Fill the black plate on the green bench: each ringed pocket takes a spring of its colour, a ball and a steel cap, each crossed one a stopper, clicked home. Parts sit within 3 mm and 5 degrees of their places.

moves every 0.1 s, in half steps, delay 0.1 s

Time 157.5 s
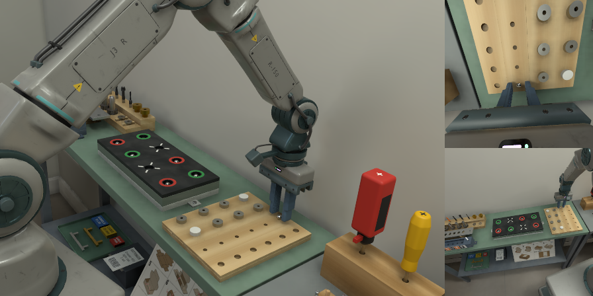C526 R538642456500600500440500580026e483520425

hold
hold
R500500500500500500480
hold
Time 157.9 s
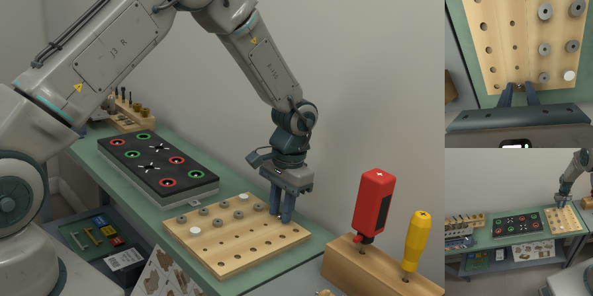C526 R537642456500600500440500580024e483520425

hold
hold
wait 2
R500490500
R498476504
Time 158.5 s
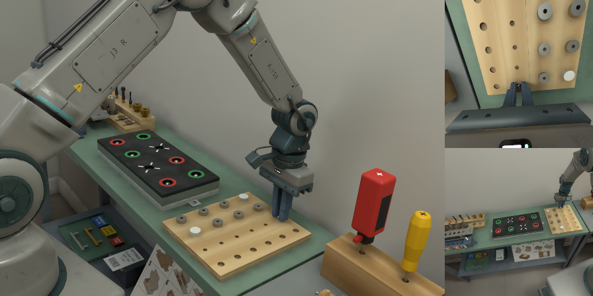C526 R538641457500600500440500580010e483520425

R483462518
R464454533
R445454552
R430462566
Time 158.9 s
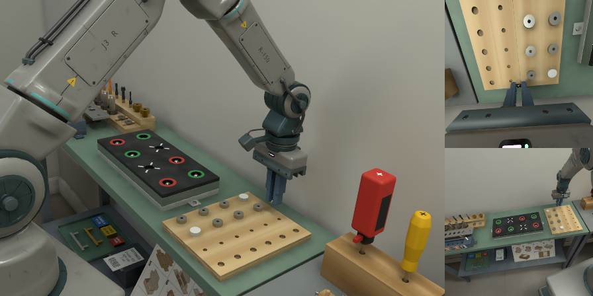C526 R531632464500600500440500580010e476515425

R422478573
R422492575
R423498577
R423500574
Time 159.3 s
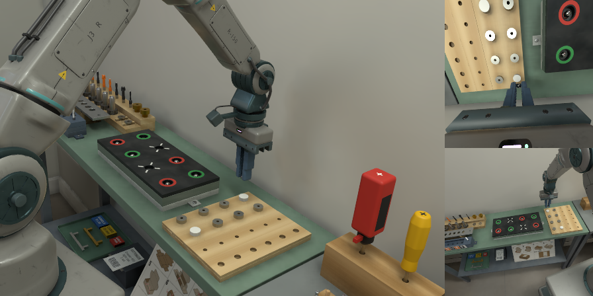C526 R514629480500600500441500580010e465514432

R423500574
R422500575
R422500575
R423500574
